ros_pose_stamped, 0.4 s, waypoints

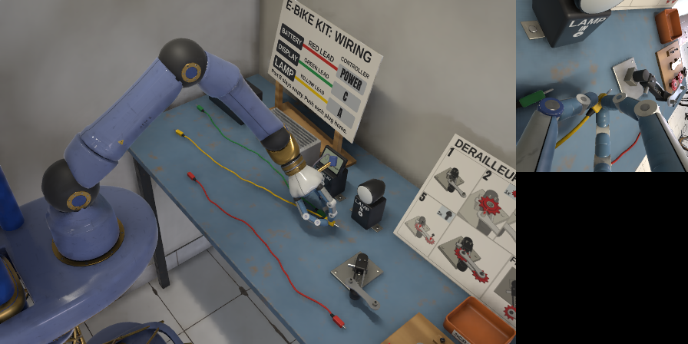R 576 -254 909, 18 -67 -72, -78 -55 31, 7, tips 0 -14 146, 6 4 143, -11 7 145. Base. Camera -111 -826 1882, 46 57 -68, 79 -62 1
pose: {position: {x: 0.5764, y: -0.2536, z: 0.9088}, orientation: {x: 0.848, y: -0.379, z: 0.235, w: 0.287}}
gripper: {position: 0.0070}
thumb: {thumb_x: 0.0000, thumb_y: -0.0144, thumb_z: 0.1455}
index: {index_x: 0.0064, index_y: 0.0037, index_z: 0.1429}
middle: {middle_x: -0.0105, middle_y: 0.0072, middle_z: 0.1450}
base: {forward: 0.0000, left: 0.0000, turn_left: 0.000}

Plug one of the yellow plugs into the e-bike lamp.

pose: {position: {x: 0.5783, y: -0.2609, z: 0.9239}, orientation: {x: 0.860, y: -0.242, z: 0.339, w: 0.296}}
gripper: {position: 0.0000}
thumb: {thumb_x: 0.0000, thumb_y: -0.0094, thumb_z: 0.1436}
index: {index_x: 0.0060, index_y: 0.0035, index_z: 0.1430}
middle: {middle_x: -0.0065, middle_y: 0.0012, middle_z: 0.1419}
base: {forward: 0.0000, left: -0.0001, turn_left: 0.000}
